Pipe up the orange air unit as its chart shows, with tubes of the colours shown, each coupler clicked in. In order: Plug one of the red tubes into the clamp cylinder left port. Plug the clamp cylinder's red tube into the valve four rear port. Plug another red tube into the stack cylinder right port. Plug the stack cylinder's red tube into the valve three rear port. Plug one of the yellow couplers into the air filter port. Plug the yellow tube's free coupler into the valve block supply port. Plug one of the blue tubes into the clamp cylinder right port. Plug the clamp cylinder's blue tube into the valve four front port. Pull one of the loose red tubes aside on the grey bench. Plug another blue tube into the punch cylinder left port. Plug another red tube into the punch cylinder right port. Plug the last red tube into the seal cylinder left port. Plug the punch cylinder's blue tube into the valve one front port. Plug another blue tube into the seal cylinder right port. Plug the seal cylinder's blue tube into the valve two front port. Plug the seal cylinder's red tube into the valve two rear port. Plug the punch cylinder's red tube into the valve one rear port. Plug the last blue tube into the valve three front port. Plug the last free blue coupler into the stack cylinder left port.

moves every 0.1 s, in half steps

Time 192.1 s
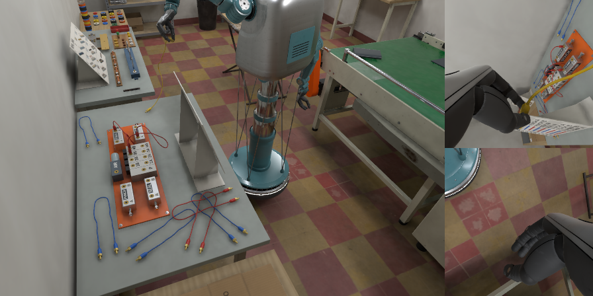C542 R654800692559570460463567564025t515527624i521567625m504567626e632681678 L435649616541571442575510565002t512466624i516442625m507455563e450569610

B461472500
B468477500
B477483500
B486490500
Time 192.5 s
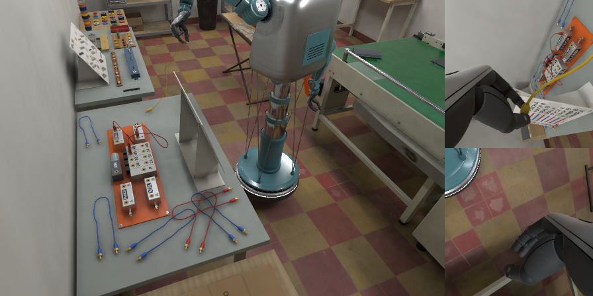C542 R670801687559570460463567564025t515527624i521567625m504567626e649681673 L450649611541571442575510565002t512466624i516442625m507455563e467569605

hold
B499506500
B498516500
B495526500
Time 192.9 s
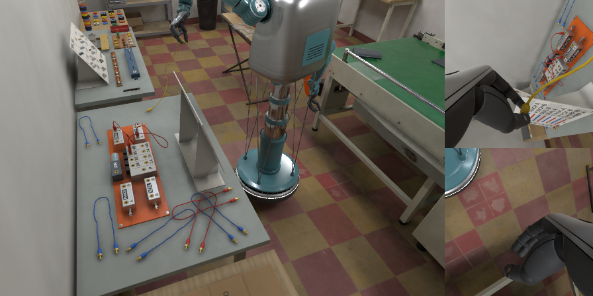C542 R667801684559570460463568564025t515527624i521567625m504567626e648681670 L447649609541570442575510565002t512466624i516442625m507455563e467569603

B493535500
B492544500
B491551500
B490557500
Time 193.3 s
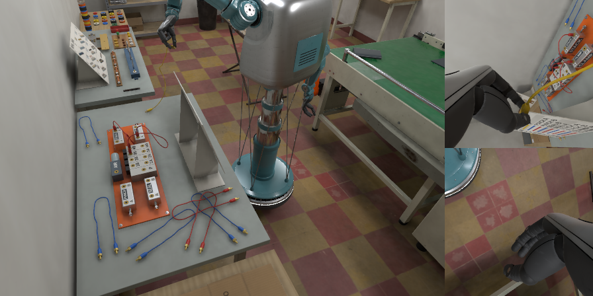C542 R653801669559570460463567564025t515527624i521567625m504567626e636681656 L434649593541571442575510565002t512466624i516442625m507455563e454569589

B489561500
B488564500
B488566500
B489566500
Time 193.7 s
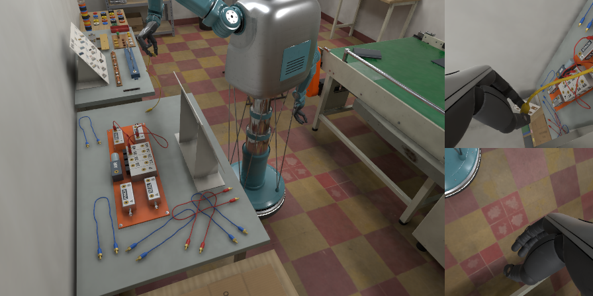C542 R634800647559570460463567564025t515527624i521567625m504567626e617681635 L414649571541571442575510565002t512466624i516442625m507455563e435569567

B489563500
B490559500
B491555500
B492549500
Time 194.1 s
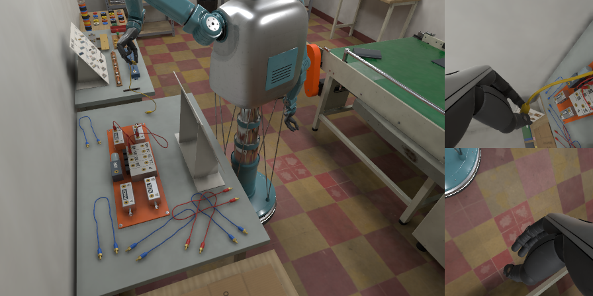C542 R616800627559570460463567564025t515527624i521567625m504567626e599681615 L397649552541571442575510565002t512466624i516442625m507455563e417569547

B493541500
B494531500
B496522500
B498512500
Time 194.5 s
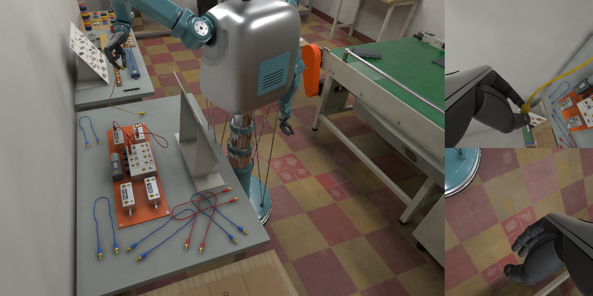C542 R608800618559570460463567564025t515527624i521567625m504567626e589681603 L388649542541571442575510565002t512466624i516442625m507455563e407569536

hold
hold
hold
hold
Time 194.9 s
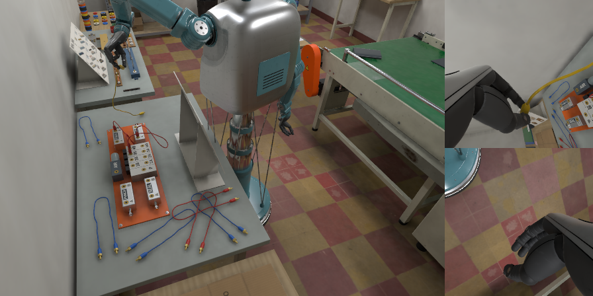C542 R608801618559570460463567564025t515527624i521567625m504567626e588681603 L388649542541571442575510565002t512466624i516442625m507455563e407569536

hold
hold
hold
hold
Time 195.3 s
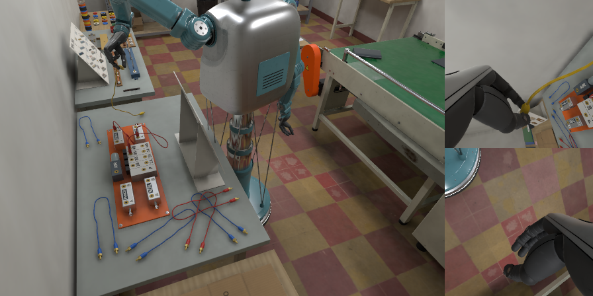C542 R608800618559570460463567564025t515527624i521567625m504567626e588681603 L388649542541571442575510565002t512466624i516442625m507455563e407569536

hold
hold
hold
L496494493505494504500
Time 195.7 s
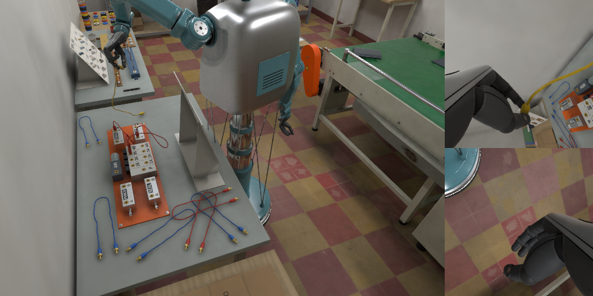C542 R608800618559570460463567564025t515527624i521567625m504567626e588681603 L388649542541571443575510566002t512466624i516442625m507455563e407569536

L493492483512488510500
L490498472516480515500
L486506464518476518500
L484512464519476520500
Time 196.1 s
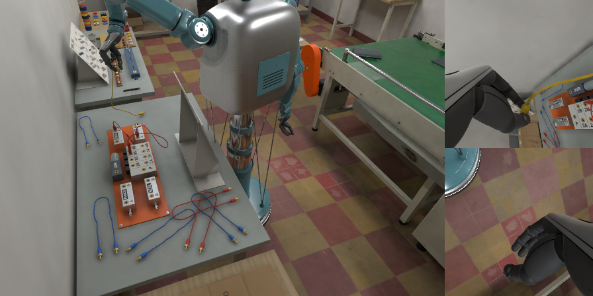C542 R608800618559570460463567564025t515527624i521567625m504567626e588681603 L385650536540581458563509577002t512466624i516442625m507455563e407567526

L486516462518476522500
L487520461516474522500
L485524458516474524500
L484528456514476523500
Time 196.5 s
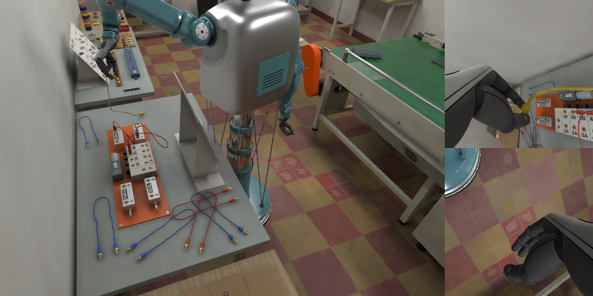C542 R608800618559570460463567564025t515527624i521567625m504567626e588681603 L382655529532592475546508588002t511466624i516442625m507455563e407569513

L485530454513476525500
L488534450513476525500
L490538451511474526500
L490542449509474526500
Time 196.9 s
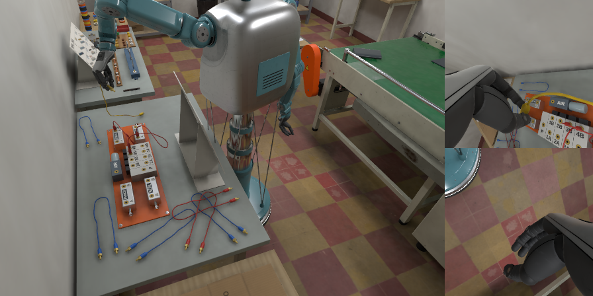C542 R608800618559570460463567564025t515527624i521567625m504567626e588681603 L379662519518598489528506596002t511466624i516442625m507455563e409572502

L490546449508476528500
L495548448507476527500
L497550449507474527500t501492498i501509497
L498550449504474528500t501493498i501507497
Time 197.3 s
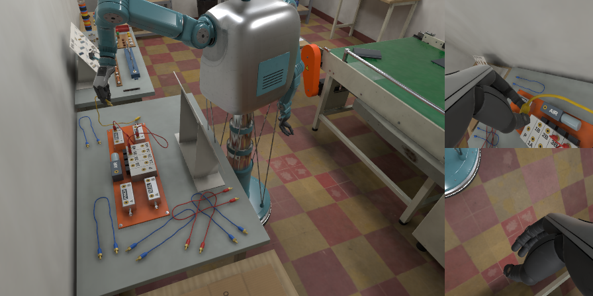C542 R608800618559570460463567564025t515527624i521567625m504567626e588681603 L377673508500600496509504600002t511466624i516442625m507455563e410575496

L500554450504476528500i502508497
L502556451502476528500t502491498i502509497
L504556453500474529500t503489497i502510497
L507558454498474529500t503487496i501511496
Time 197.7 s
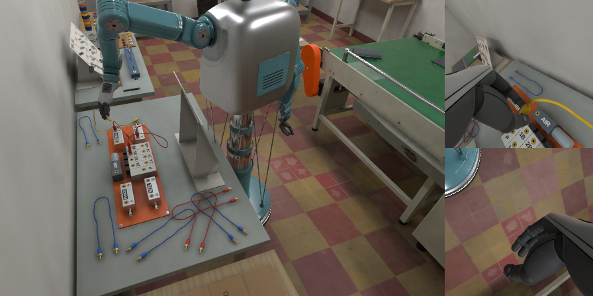C542 R608800618559570460463567564025t515527624i521567625m504567626e588681603 L377685498480598495490503599001t511466624i517443625m507455563e409580493

L509558455498474529500t503486496i501513495
L511558457498474529500t503491498i501508497
L512560460496476528500t503494499i501506498
L514560460493476529500
